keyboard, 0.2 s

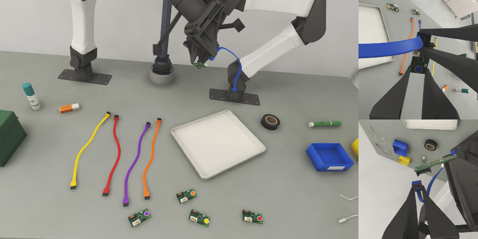R 111 301 551, 78 62 -8, -30 48 83, 13. L 82 346 575, -42 57 -71, -83 -55 4, 24. Camera 570, 6 71 70, 100 -9 0

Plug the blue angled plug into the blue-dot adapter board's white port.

R> d2 f3 w1 q1 x5 L> x5
